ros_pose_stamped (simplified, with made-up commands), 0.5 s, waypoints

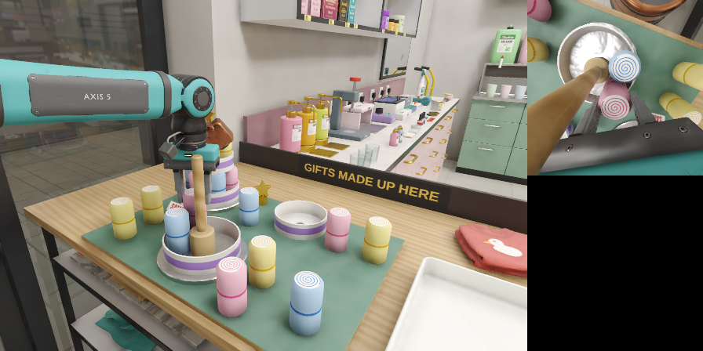R 634 169 133, -1 0 -100, -77 64 1, 50. Camera 384 -461 446, 53 76 -36, 82 -57 1
pose: {position: {x: 0.6345, y: 0.1686, z: 0.1334}, orientation: {x: 0.425, y: -0.905, z: -0.003, w: 0.005}}
gripper: {position: 0.0499}

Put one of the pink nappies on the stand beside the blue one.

pose: {position: {x: 0.6344, y: 0.1683, z: 0.1057}, orientation: {x: 0.427, y: -0.904, z: 0.001, w: 0.001}}
gripper: {position: 0.0472}
